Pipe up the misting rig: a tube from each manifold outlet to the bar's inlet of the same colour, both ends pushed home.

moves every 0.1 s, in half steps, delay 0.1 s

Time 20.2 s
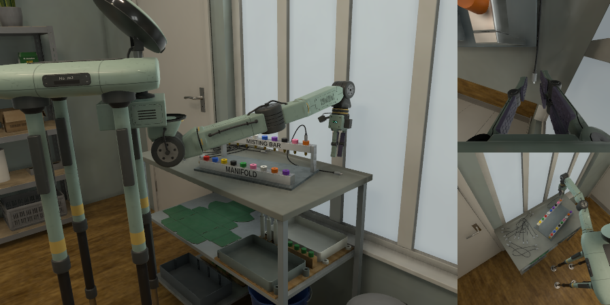C516 R601608607488598485558519579024e533563569

R502518499
hold
R500506500
hold
hold
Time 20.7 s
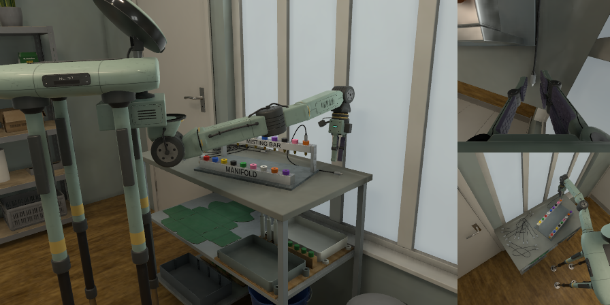C516 R601612607488598485558519579024e534565567

hold
R497526495500508500500
R497552489498516500500
R496556491498512500500
R499542498500506500500
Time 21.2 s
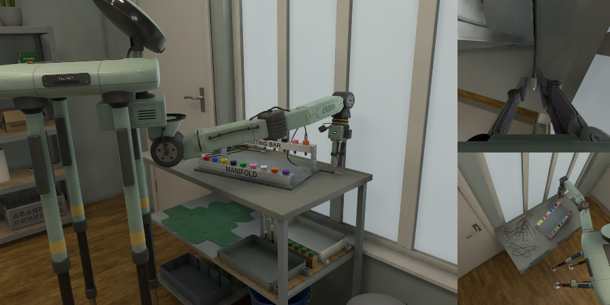C516 R601619606488598485564519575024e534568564

R500524500
R500514498
hold
R500502500
R503500505503500497500
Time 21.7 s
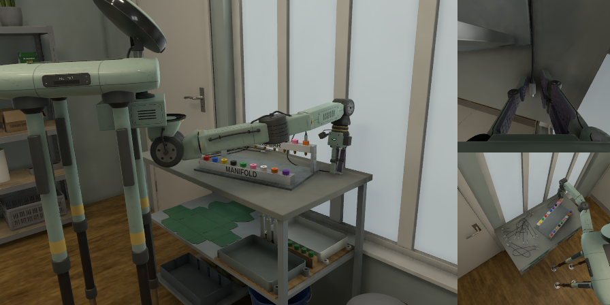C516 R601624605487598485565519574024e535571562

R506502508505500495500
R508502508508500492500
R507502506513500489500
R501504502518500486500
R499504498518500486500
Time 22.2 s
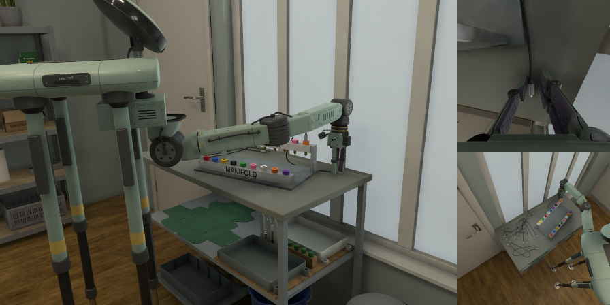C516 R602624607495600493566509575024e535571557

R499504498513500491500
R500502500
hold
R500500500500500500476
R500500500
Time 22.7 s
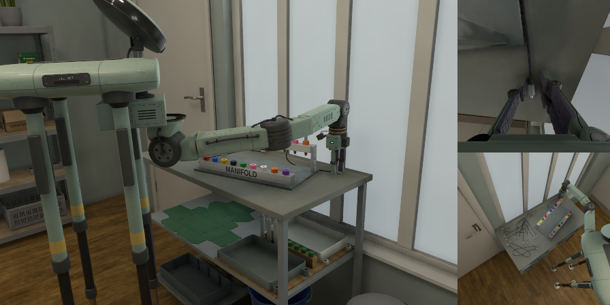C516 R602625607500600500566500575024e535572546

hold
hold
hold
hold
hold
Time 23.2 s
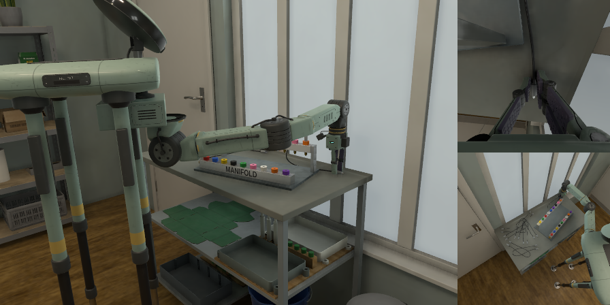C516 R602625607500600500566500575011e535572546

hold
hold
hold
R500474500
R500446500
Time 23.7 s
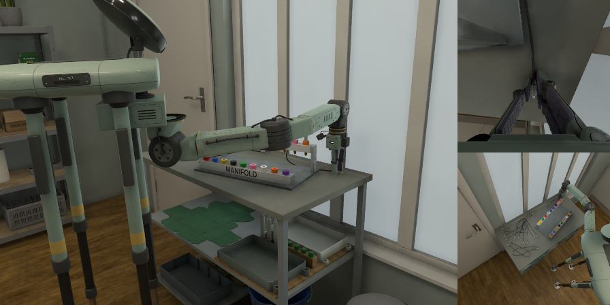C516 R602625607500600500566500575010e535572546

R502410500505504495500
R506390499513512491500
R514374495522518485500
R518368494531524483500
R522368493537526482500
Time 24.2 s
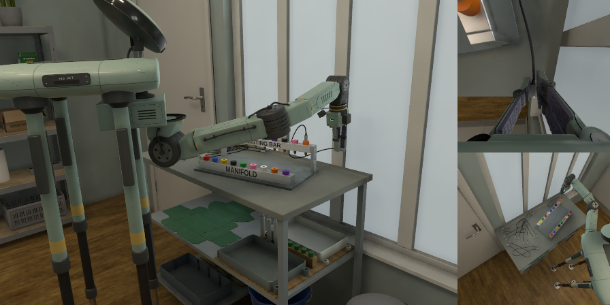C516 R604597606510599511572485567010e533561543

R522372493543526486500
R522372493548526489500
R525372492551528492500
R525374490554528497500
R525376490557524502500
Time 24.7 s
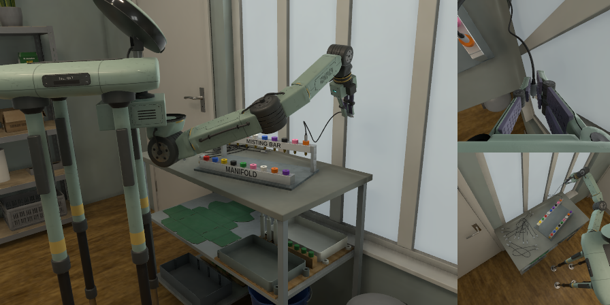C516 R610563604527585545583455535010e528552531

R526376488558522506500
R526378488561518511500
R522378487564516516500
R514382485565512520500
R490392475566508526500
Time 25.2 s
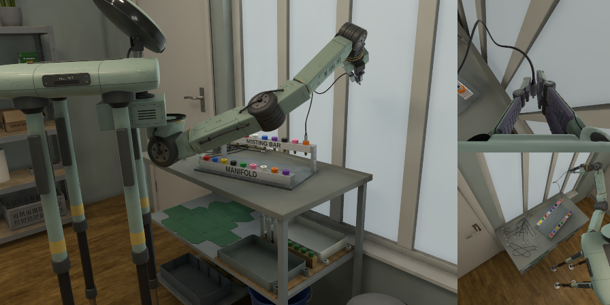C516 R616530601531553579590456494010e526550529

R462410462567504529500
R430440448563500530500
R403464441554494530500
R383476438547492528500e468610397
R378480441536490523500e459590414
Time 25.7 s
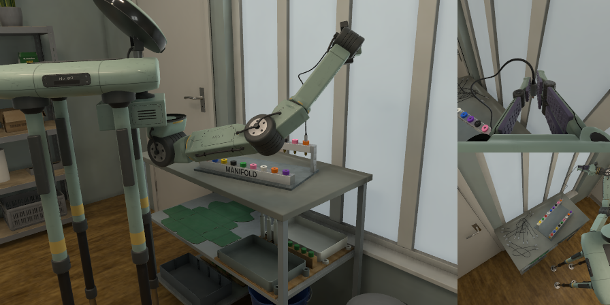C516 R599511589525512596597489476010e523564511

R374484442521492513500e450564420
R373486446e445542429
R372500452
R382524461
R407568483
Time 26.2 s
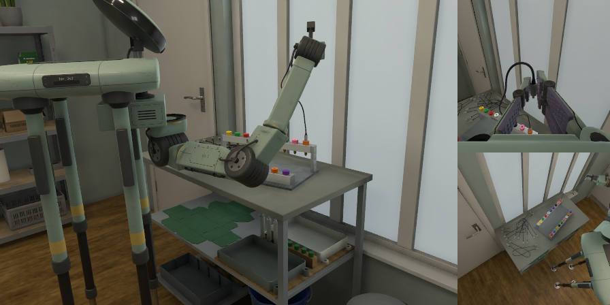C516 R566508575522501598598500478010e509580490

R432606508
R455632526
R466636529
R472636532
R472634530
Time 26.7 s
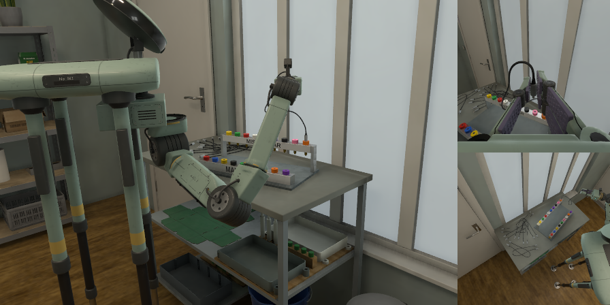C516 R550541579521500598598500479010e494611483

R472632530
R471632526
R470632515
R469632501e413604544
R468630480
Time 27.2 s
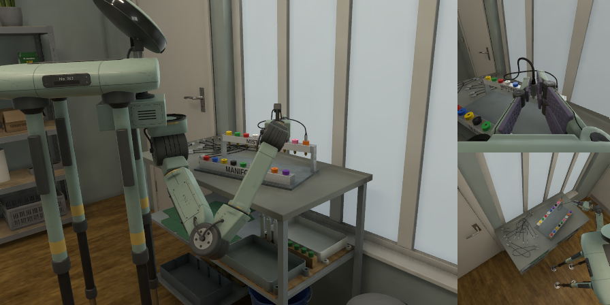C516 R542576584521500598598500479010e475642493

R469622468
R476608473
R484584490
R494554509
R503526521
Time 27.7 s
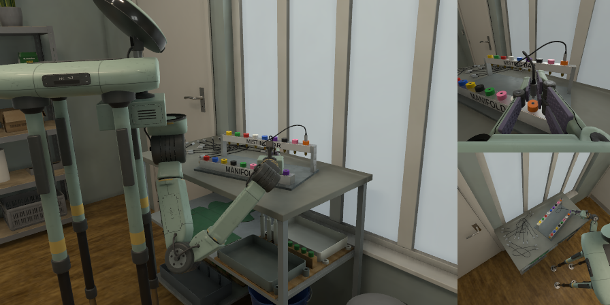C516 R537600579521500598598500479010e458659509

R505512520
R503504511
R501502504
hold
R500500500
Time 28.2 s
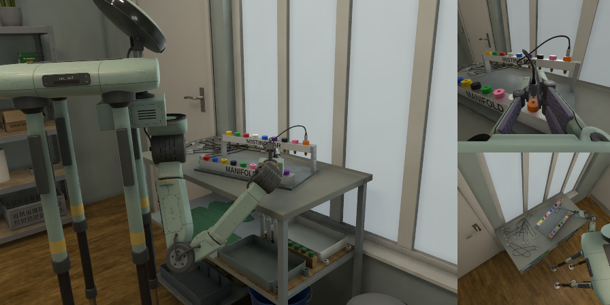C516 R538603583520501598598500480010e457661512

hold
hold
hold
hold
R500508500503500503500
R500514500505500503500
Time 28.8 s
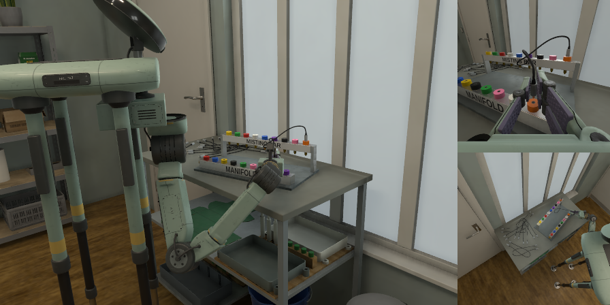C516 R538603583520501598598501480010e457661513

R500514500503500503500
R500512500
R500514500
R500518500498500500500
R500518502496500501500
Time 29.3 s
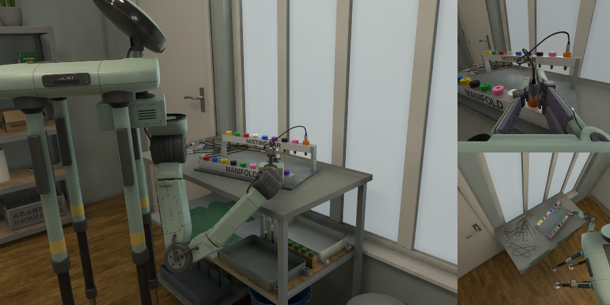C516 R538606583521499598598502479010e455664517

R501520502493498502500
R501522502493498504500
R503522503493498504500
R503524503
R503522503
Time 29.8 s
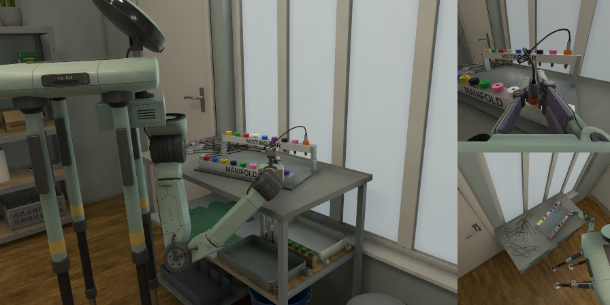C516 R538608583520500598598502480010e454664518

R501516502493500502500
R501510502495500503500
R500504502500500502500
R498500501502500500500
R498498501
hold
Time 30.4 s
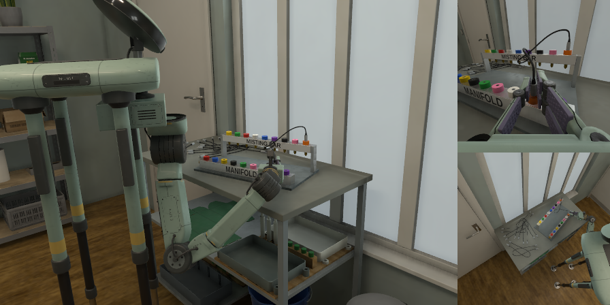C516 R538608583521499598598502479010e454665519

hold
R498498501500498500513
hold
hold
hold
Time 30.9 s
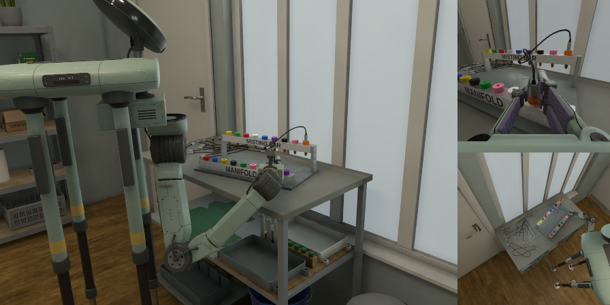C516 R537608583520500598598502480017e454664518

hold
hold
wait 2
R497492477
R492476457
R491440461
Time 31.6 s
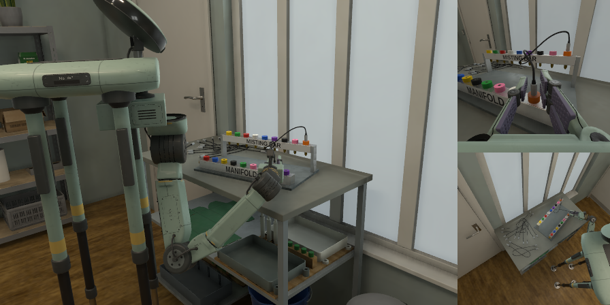C516 R537606580520499598598502480023e454664517

R490406481500498502500
R477392509489492510500
R460396536478484515500
R437414565471478518500e590360392
R420442581469476519500
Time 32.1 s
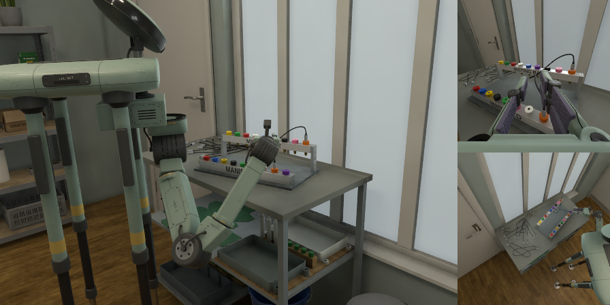C516 R528580583510516598599509489023e471637487

R410462589463476518500
R407474593461476517500
R408490591459476515500
R407502593456476512500
R410512589457478508500
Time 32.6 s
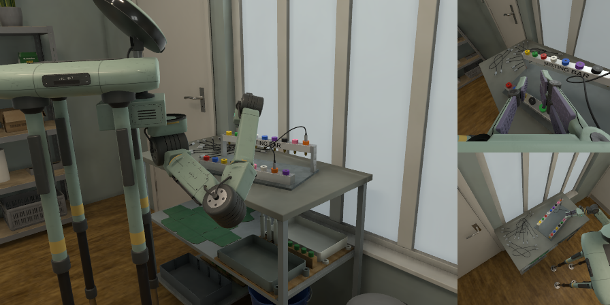C516 R504575607485551585597522504023e499595482

R408520589455480506500
R408524589454482501500
R408526589453482497500
R411528585456484493500
R409530587457484489500
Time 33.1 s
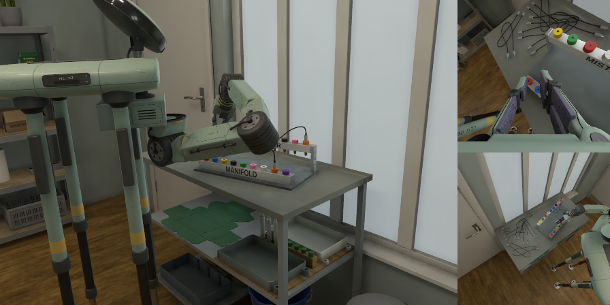C516 R483580628473578556596526510023e518560504

R409532585460486486500
R410534583463488485500
R413536579467490484500e479434695
R417536576472490481500e481482695
R420538575476490480500e470506690
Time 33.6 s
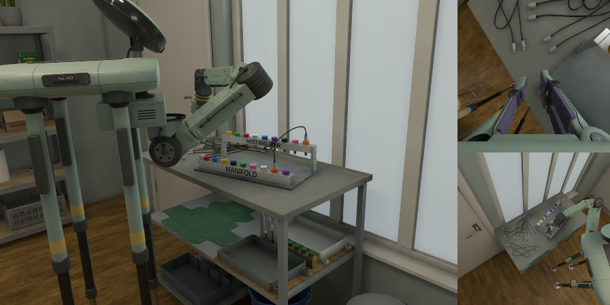C516 R457590652482596519598516514023e518529565

R417538576478492480500e451516684
R413540579481492479500e442544686
R408546582482492479500e431578689
R423554570487496485500e440592650
R447562549494498492500e460582597
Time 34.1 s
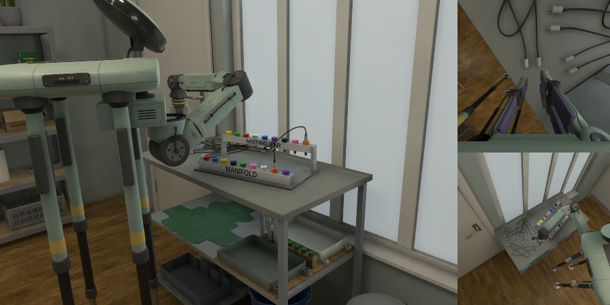C516 R434601672498600500598502519023e503543612

R471558526e482556549
R491546510502500499500e498530518
R501530502
R502516500
R500508500
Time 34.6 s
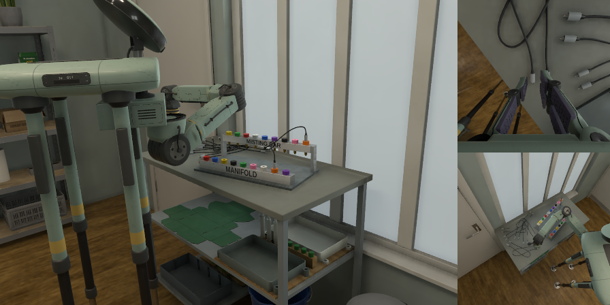C516 R431611675500600500598500520023e501551619

R500504500
hold
hold
R498526500
R494552499498498500500
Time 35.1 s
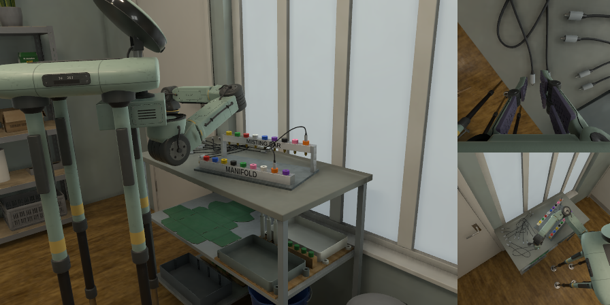C516 R430613675500600501598500520023e501552619

R494556499
R496544501
R500532500
R500522500
R500510500
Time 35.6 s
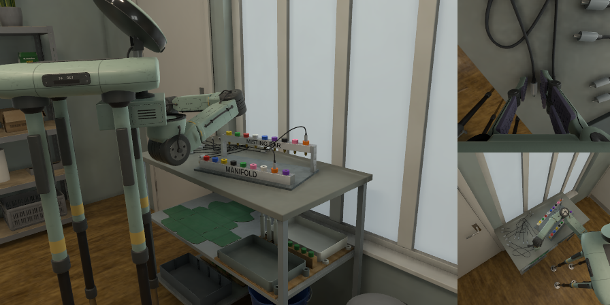C516 R430624675500600500598500520023e501557621

R500504500
R500502500500500500476
hold
hold
hold
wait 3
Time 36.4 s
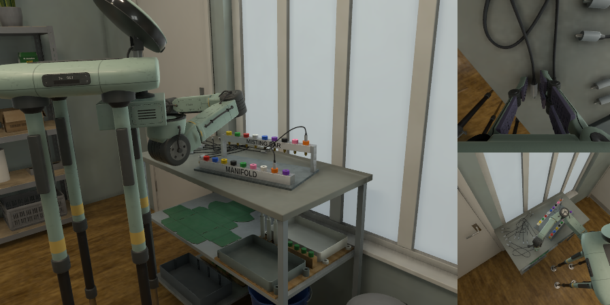C516 R430625675500600500598500520016e501557621

hold
hold
hold
hold
hold
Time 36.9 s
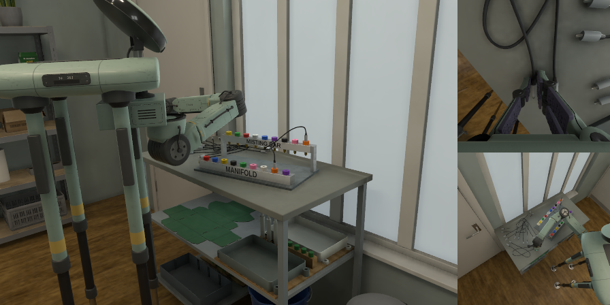C516 R430625675500600500598500520011e501557621

hold
hold
R500474500
R501444502
R510412511
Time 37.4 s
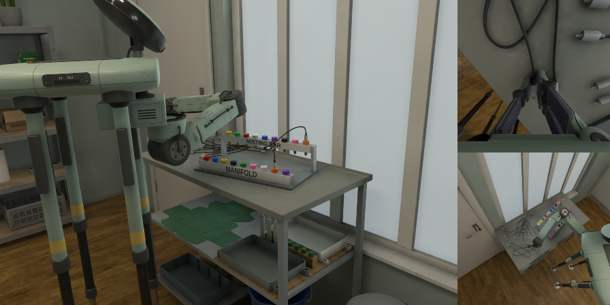C516 R430623675500600500598500520011e501556621

R519392523502500499500
R526378535510498492500e487466493
R533374541520498484500e483464494
R537376544528498478500e478448488
R538374548533498473500e478452490
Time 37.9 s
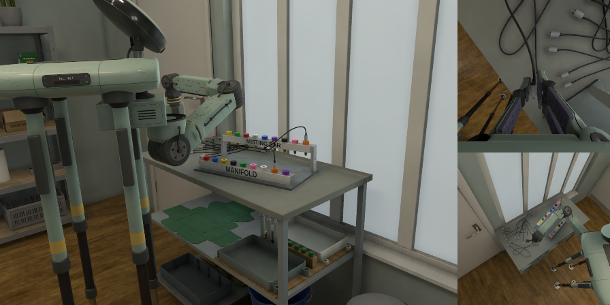C516 R435595682505600507598494521011e499546618

R541378551538496470500e478456490
R544384556541496469500e481468493
R547382559544498465500e483474494
R545386559544498463500e486480497
R544384554546496462500e492488498
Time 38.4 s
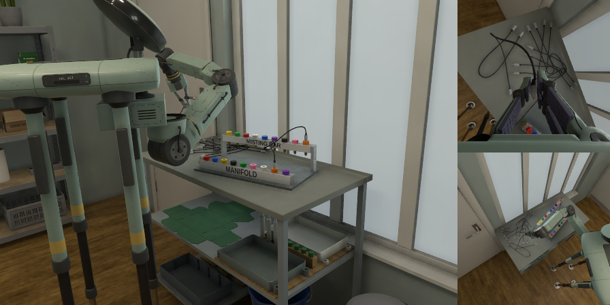C516 R447562696530587540591462516011e494536615

R542378547549496461500e496494499
R534374529549498461500e501496496
R524370510547498460500e502490490
R518364492544498462500e505490487
R515360481542498463500e504486483
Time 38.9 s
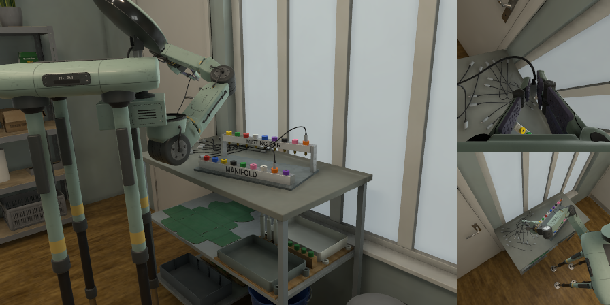C516 R456530705552550569572431496011e493533614

R514360477539500466500e503486486
R512364476536500472500e501478480
R509380480528500478500e498476481
R508398483521500482500e494486490
R505426489513500489500e494496501
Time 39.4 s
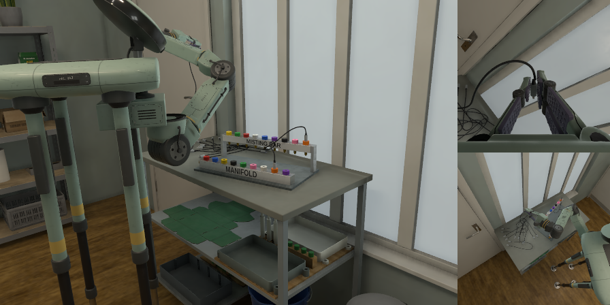C516 R460494699560511579552419472011e493528610

R503458495e492500506
R502476499e495500505
R502488499e497500503
hold
R500500500
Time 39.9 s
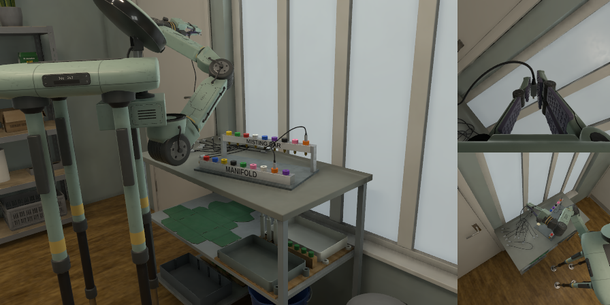C516 R461482698560503580547418467011e491527611

hold
hold
hold
hold
hold
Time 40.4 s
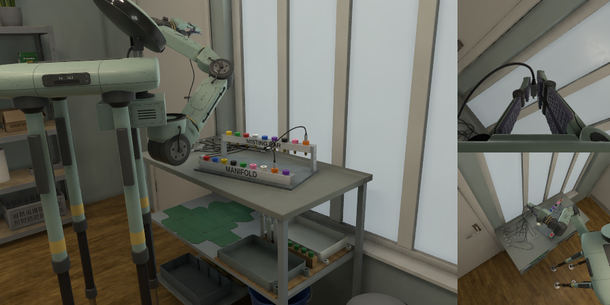C516 R461482697560503580547418467011e491527611

hold
hold
hold
hold
hold
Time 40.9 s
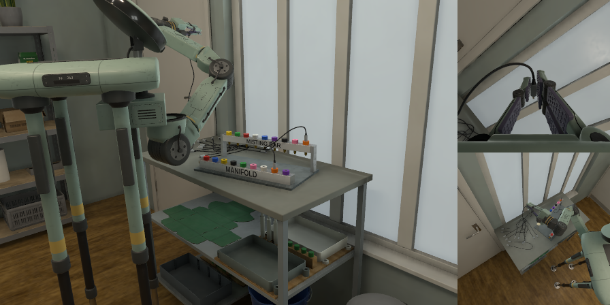C516 R461482698560503580547418467011e491527611

hold
hold
hold
hold
hold
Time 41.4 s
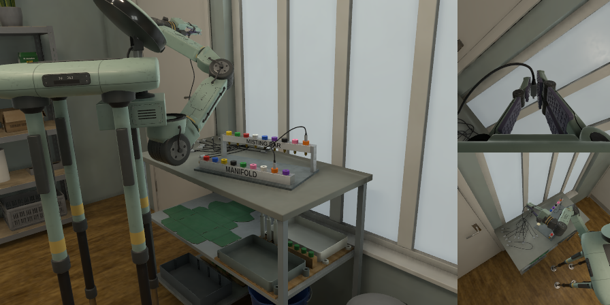C516 R461482698560503580547418467011e491527611

hold
hold
hold
hold
hold
